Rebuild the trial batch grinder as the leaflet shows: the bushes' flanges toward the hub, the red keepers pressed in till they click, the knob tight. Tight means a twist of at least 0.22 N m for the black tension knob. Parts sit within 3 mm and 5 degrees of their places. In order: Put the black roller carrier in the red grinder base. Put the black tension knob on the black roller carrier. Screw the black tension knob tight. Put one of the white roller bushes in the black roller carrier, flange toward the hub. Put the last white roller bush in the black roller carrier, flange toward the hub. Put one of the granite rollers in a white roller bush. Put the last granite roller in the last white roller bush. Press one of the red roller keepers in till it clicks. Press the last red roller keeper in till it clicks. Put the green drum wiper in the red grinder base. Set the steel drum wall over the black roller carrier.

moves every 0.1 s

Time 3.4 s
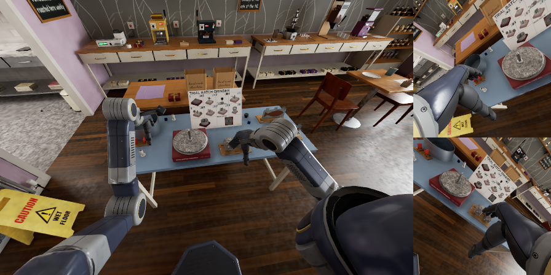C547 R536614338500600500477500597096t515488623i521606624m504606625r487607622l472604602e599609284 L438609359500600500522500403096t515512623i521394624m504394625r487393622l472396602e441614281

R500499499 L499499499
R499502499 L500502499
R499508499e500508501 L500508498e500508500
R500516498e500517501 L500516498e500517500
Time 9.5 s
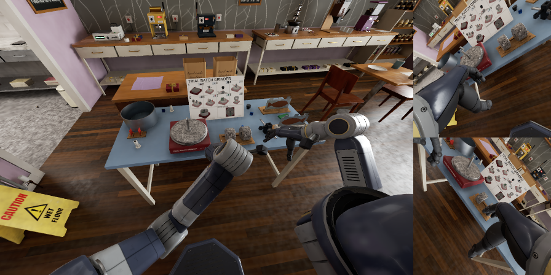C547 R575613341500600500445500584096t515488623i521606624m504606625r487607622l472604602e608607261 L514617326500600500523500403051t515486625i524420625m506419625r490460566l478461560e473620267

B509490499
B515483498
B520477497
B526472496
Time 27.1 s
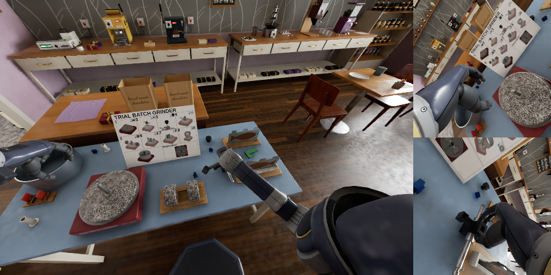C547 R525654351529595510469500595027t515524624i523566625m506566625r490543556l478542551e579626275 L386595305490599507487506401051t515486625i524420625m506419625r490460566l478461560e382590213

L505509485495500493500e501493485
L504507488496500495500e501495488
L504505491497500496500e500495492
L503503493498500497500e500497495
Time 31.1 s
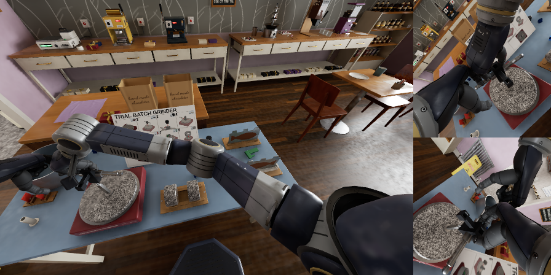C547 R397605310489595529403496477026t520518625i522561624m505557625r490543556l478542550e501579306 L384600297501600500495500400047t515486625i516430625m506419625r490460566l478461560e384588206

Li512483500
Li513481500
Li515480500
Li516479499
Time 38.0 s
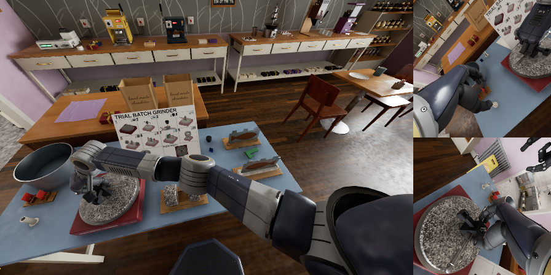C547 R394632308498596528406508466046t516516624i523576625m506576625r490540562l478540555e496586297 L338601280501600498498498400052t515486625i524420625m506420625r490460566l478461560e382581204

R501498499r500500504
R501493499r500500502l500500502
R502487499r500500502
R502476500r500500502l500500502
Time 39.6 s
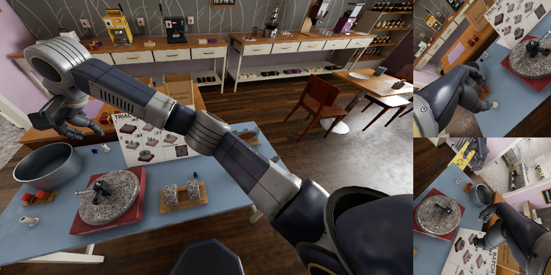C547 R414574325505597523400506497048t515515624i524578625m506579626r490540566l479539559e503560311 L338601280501600498498498400052t515486625i524420625m506420625r490460566l478461560e382580204

R541497534497516501500t500499500i500501500
R541499534497516501500
R541499533497516501500t500499500m500501500e529505517
R541500533497516501500
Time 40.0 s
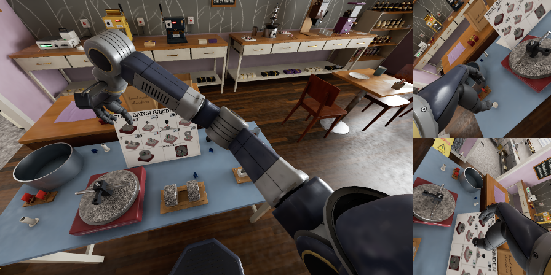C547 R432574340508598517402504521050t515515624i524579625m506579626r490540566l479539559e516564320 L338601279501600498498498400052t515486625i524420625m506420625r490460566l478461560e382581204

R541500534498516501500t500499500i500501500
R541499534498516501500
R538499531498515501500
R524499518499509500500
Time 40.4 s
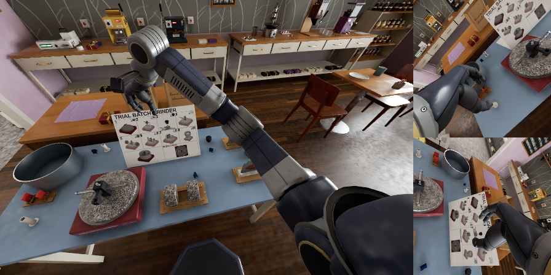C547 R448574355509599511410503543051t515514624i524580625m506580626r490540566l479539559e528567325 L338601279501600498498498400052t515486625i524420625m506420625r490460566l478461560e382581204

hold
R501499499
R500499499500500500500
R504499502500501500500t500499500i500501500m500501500
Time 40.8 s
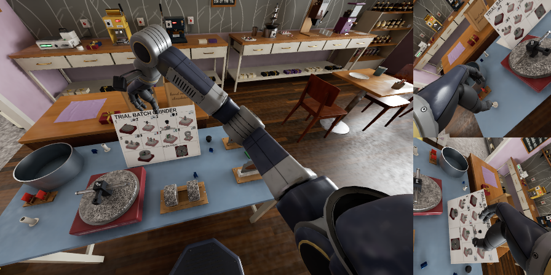C547 R448574355510599511410504544051t515514624i524580625m506580626r490540566l479539559e529567325 L338601279502600498498498400052t515486625i524420625m506420625r490460566l478461560e382581204

R519500514499507501500
R535500527499513502500t500499500m500501500
R542499533498515503500e526501506
R543499534498516503500t500499500i500501500m500501500
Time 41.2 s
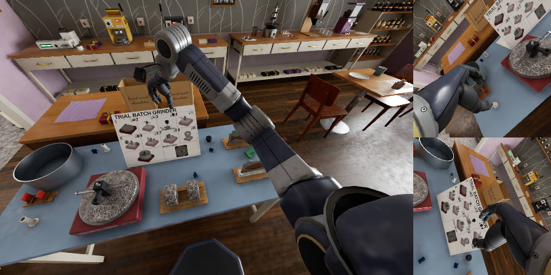C547 R463574367508599507420502560053t515513624i524581625m506581626r490540566l479539559e537568327 L338601279501600498498498400052t515486625i524420625m506420625r490460566l478461560e382581204

R542499534499516502500
R541500533499516502500t500499500m500501500
R541499533499515502500t500499500
R541500533499515502500t500499500i500501500m500501500
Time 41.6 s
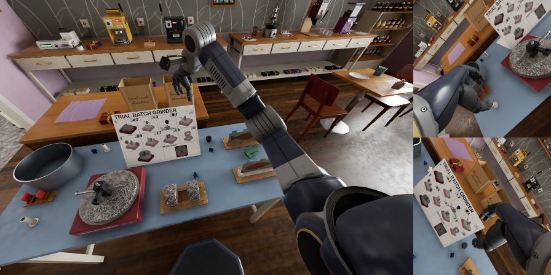C547 R480574383506600503436501577055t515512624i524581625m506582626r490540566l479539559e546569328 L337601279501600498498498400052t515486625i524420625m506420625r490460566l478461560e382581204

R541502533499516502500
R541507532499516502500t500499500e517499500
R537519528500514502500
R530532523500511502500
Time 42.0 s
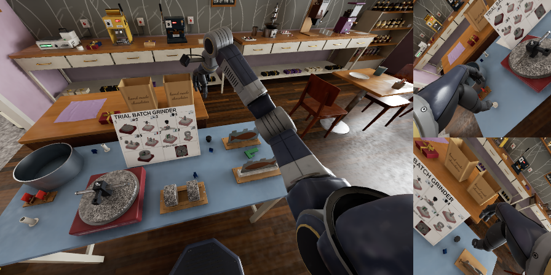C547 R496580396503600501455501589056t515511625i524582625m506582626r490540566l479539559e553570328 L337601279501600498498498400052t515486625i524420625m506420625r490460566l478461560e382581204

R520543515500508502500
R512548508500505501500m500501500
R507551504500503500500
R504552502501503500500e506528490
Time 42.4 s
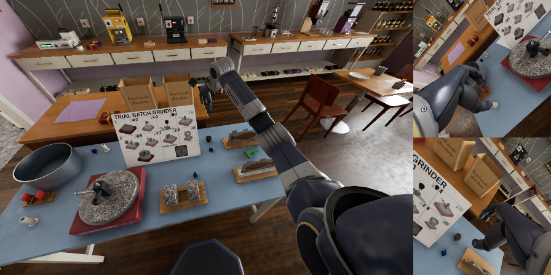C547 R501602400502600500462501593057t515511625i524582625m506583625r490540566l479539559e557583325 L337601279501600498498498400052t515486625i524420625m506420625r490460566l478461560e382580204

R504552502501503500500e506526489
R505551502500502501500e503525489
R505552502500502501500e501524488
R505552502500502500500e500522488
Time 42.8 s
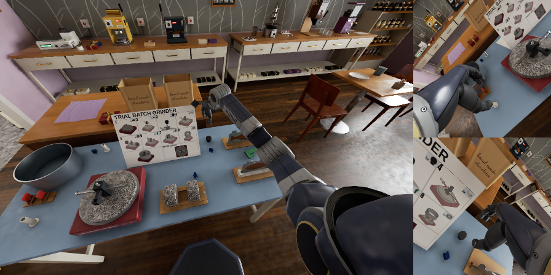C547 R502626402502600500465501594057t515511625i524582625m506583625r490540566l479539559e559594320 L337601279501600498498498400052t515486625i524420625m506420625r490460566l478461560e382581204

R504552501500503501500e498520489
R504551501501503501500t500499500i499501500
R504549502501502500500
R504546502500502500500i500501500
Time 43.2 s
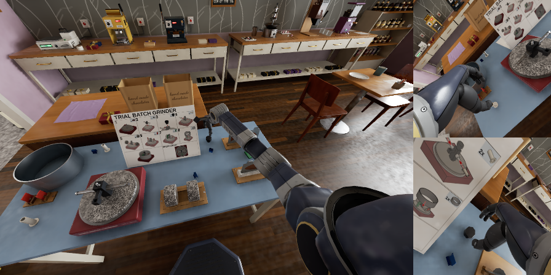C547 R503648403501600500469501595058t515510625i523583625m506583625r490540566l479539559e558602315 L337601279501600498498498400052t515486625i524420625m506420625r490460566l478461560e382581204

R504534501
R503521500501501501500
R502509499
hold
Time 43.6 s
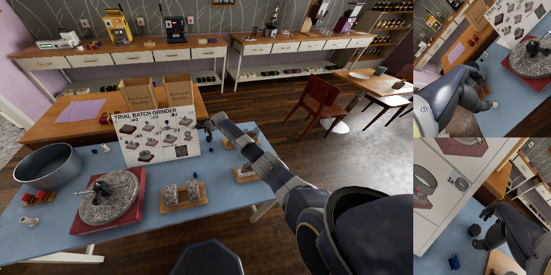C547 R504657403500600500470500595058t515510625i524583625m506583625r490540566l479539559e557605313 L337601279501600498498498400052t515486625i524420625m506420625r490460566l478461560e382581204

hold
hold
R501507500
R500514501
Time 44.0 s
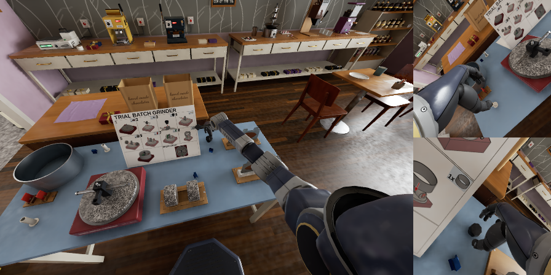C547 R504659403500600500470500595058t515510625i524583625m506583625r490540566l479539559e556605313 L337601279501600498498498400052t515486625i524420625m506420625r490460566l478461560e382581204

R500517500
R501514500
R501508499
hold
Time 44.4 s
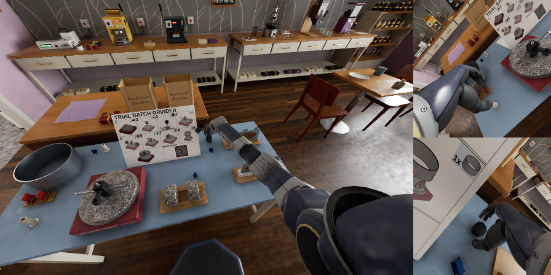C547 R504664404500600500470500595058t515510625i524583625m506583625r490540566l479539559e554606313 L337601279501600498498498400052t515486625i524420625m506420625r490460566l478461560e382581204

hold
hold
R502500499t500505500i500495500m500495500
hold
Ri500495500m500495500
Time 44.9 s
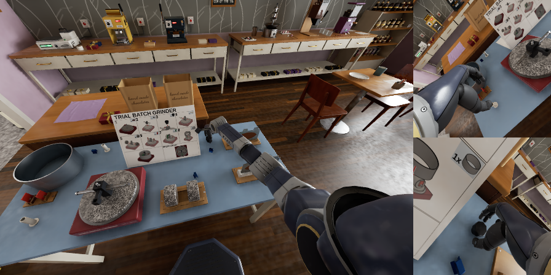C547 R504664404500600500470500595050t515514625i524579625m506579626r490540566l479539559e554606313 L337601279501600498498498400052t515486625i524420625m506420625r490460566l478461560e382581204

Rt500504500i500495500m500495500
Rt500504500i500495500m500495500
Rt500504500i500495500m500495500
Rt500504500i500496500m500495500
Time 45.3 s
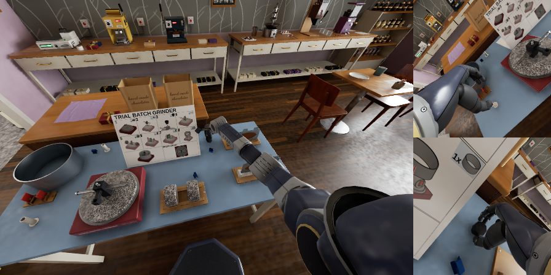C547 R504664404500600500470500595039t515519625i524573625m506573626r490540566l479539559e554606313 L337601279501600498498498400052t515486625i524420625m506420625r490460566l478461560e382581204

Rt500504500i500496500m500495500
Rt500505500i500496500m500494500
Rt499500500i500496500m500499500
Ri500498500
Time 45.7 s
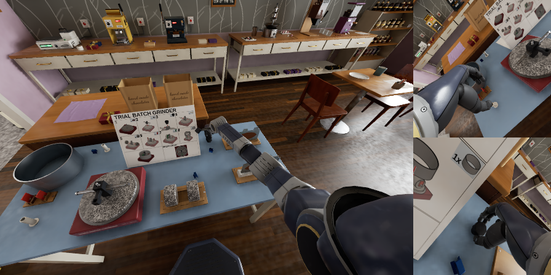C547 R504664404500600500470500595035t515520625i524569625m506570626r490540566l479539559e554606313 L337601279501600498498498400052t515486625i524420625m506420625r490460566l478461560e382581204

Rt501515497i499495499m500493497r500500499l500500499
Rt503529492i498489497m499486495r500500497l500500497
Rt503529491i498488497m499486495
Rt502525493i499489497r500500497l501500497
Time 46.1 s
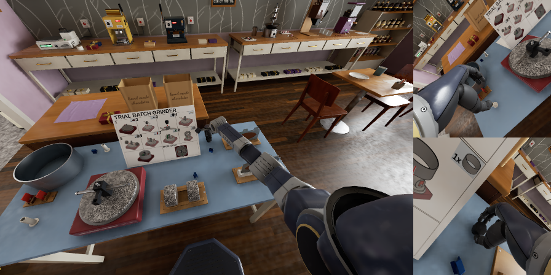C547 R504664404500600500470500595031t515523624i524569625m505569625r490540563l479539557e554606313 L337601279501600498498498400052t515486625i524420625m506420625r490460566l478461560e382581204

Rm500487495r500500497
Rr500500497l501501498
Rr500500497l500500498
hold
R501496499i498489497r500501497l500500498
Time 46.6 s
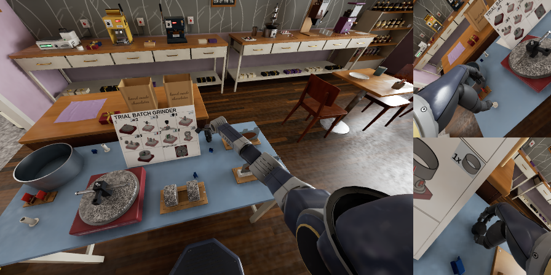C547 R504664404500600500470500595031t515523624i524569625m506569625r490540559l479540554e554606313 L337601279501600498498498400052t515486625i524420625m506420625r490460566l478461560e382581204

R501491499
R501481499500499500500
R501470499r499501498l500501499e507492506
R500459498500498500500
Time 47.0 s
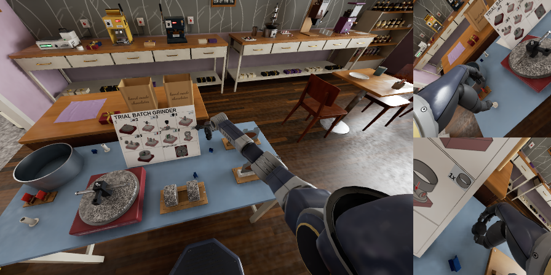C547 R504656403500600500469500595031t515523624i524569625m506569625r490541557l479540552e557605314 L337601279501600498498498400052t515486625i524420625m506420625r490460566l478461560e382581204

R500452496500496500500
R500448495500494500500t502526492i498488496m500486495r500502499l500501499
R500447495500494500500t503530490i498486496m500485494
R500446495499494500500t503533488i498484495m500483493e505480511
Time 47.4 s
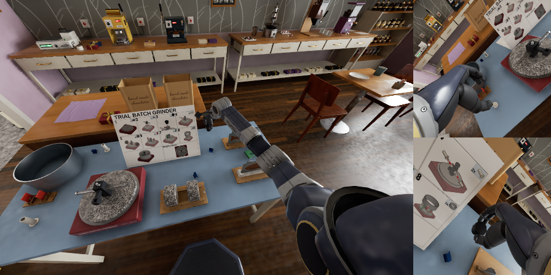C547 R503634402501600501462499593031t515523624i523569625m506569625r490543556l478542551e560600317 L337601279501600498498498400052t515486625i524420625m506420625r490460566l478461560e382581204

R500446494499494500500t503534487e505476513
R500447493500493500500
R500448492500492500500t503531490i498485496m499484494
R500452488499489500500t502527491i498487496m499485494
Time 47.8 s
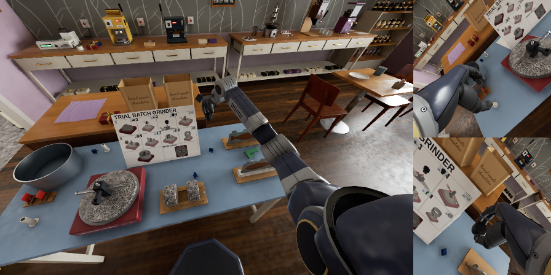C547 R503611399501600501453500588031t515523624i524569625m506569625r490543556l478542551e562590321 L337601279501600498498498400052t515486625i524420625m506420625r490460566l478461560e382581204

R499459481499485500500t502524493i498488497m500487496
R499470476500482501500t502526492m500486495
R499481474500481501500t502529490i498486496m500485494
R499489473499481500500t503532489i498484495m500483493
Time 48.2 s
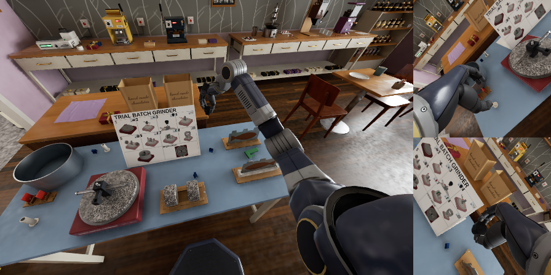C547 R502597390500600501432500573031t515523624i523569625m506569625r490543556l478542551e565587322 L337601279501600498498498400052t515486625i524420625m506420625r490460566l478461560e382581204

R499494472499481500500t503533488i498483495m500482493e507501498
R498497472500481500500
R499498472500481500500
R499499472499481500500
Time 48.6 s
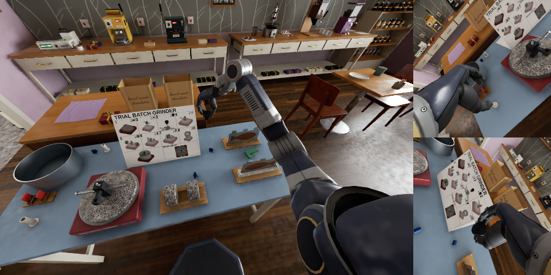C547 R501596378501600501413500550031t515523624i524569625m506569625r490543556l478542551e568589321 L337601279501600498498498400052t515486625i524420625m506420625r490460566l478461560e382581204

R499500473499482500500
R498500473499482500500
R498499472500481501500
R499499472500481501500t502530490i498485496m500484494
